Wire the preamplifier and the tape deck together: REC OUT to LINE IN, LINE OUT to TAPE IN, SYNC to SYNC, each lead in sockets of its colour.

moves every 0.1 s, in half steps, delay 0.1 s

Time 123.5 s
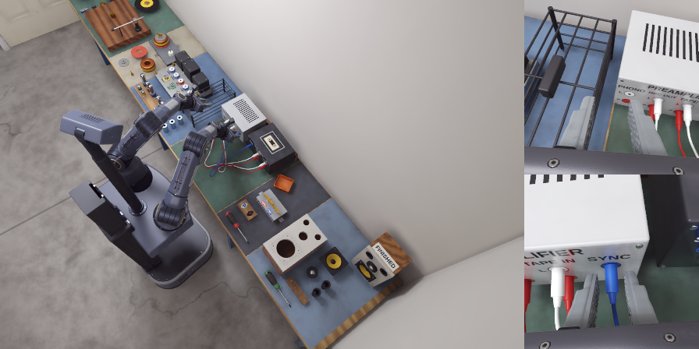C563 R486926528552576538559500419025e445826450 L445895558554567551569499427033e397813465

R480460485500500500505
R465436475502500498500
R454422467503500494517
R445416459503500494500
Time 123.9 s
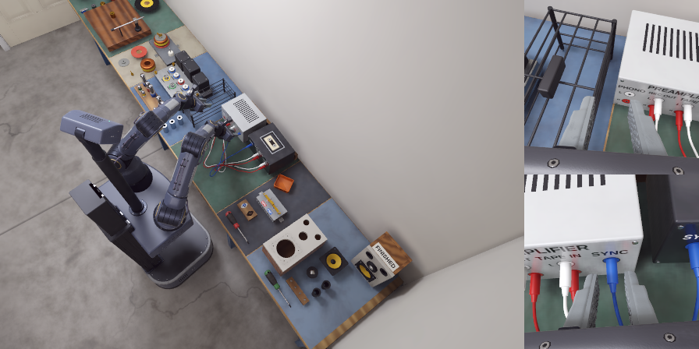C563 R479914523554575539559500419040e441817442 L445895558554567551569500427033e397813465

R440418457503500494514
R438420456503500494500
R440426457503500494506e465458438
R455442465503502496500e473470451
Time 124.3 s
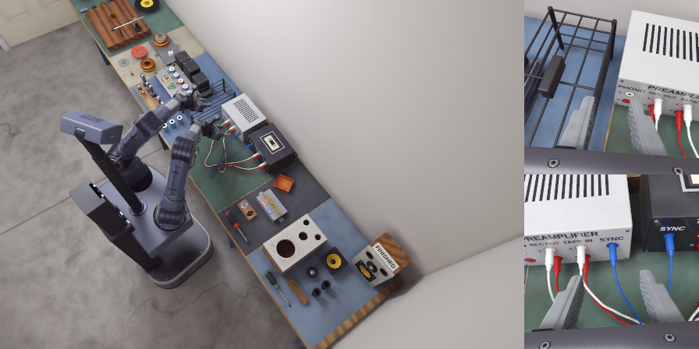C563 R466896514557571542559500420060e433806428 L445895558554567551569500427033e397813465

R469460475
R484478487
R495494495
hold
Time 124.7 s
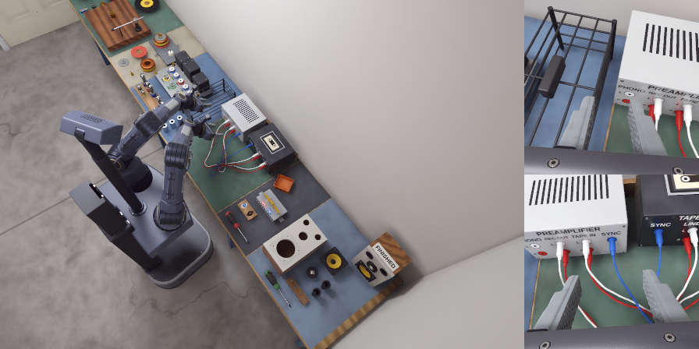C563 R462891511557571541559500419060e431803423 L445895559554567551569500427033e397813465

hold
hold
hold
hold
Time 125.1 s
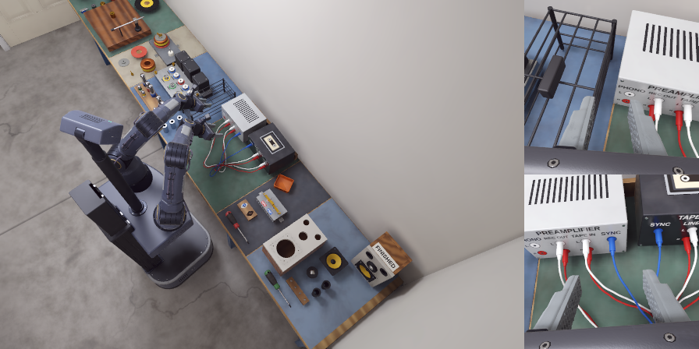C563 R462891511557571541559500419060e431803423 L445895559554567551569500427033e397813465

R500500498
hold
hold
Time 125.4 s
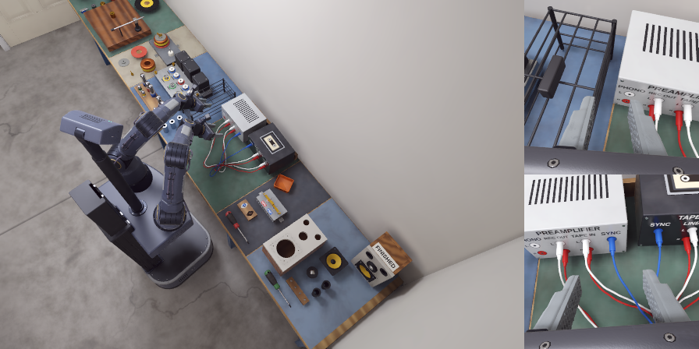C563 R462891511557571541559500419060e431803423 L445895559554567551569500427033e397813465

hold
hold
hold
hold
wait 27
done
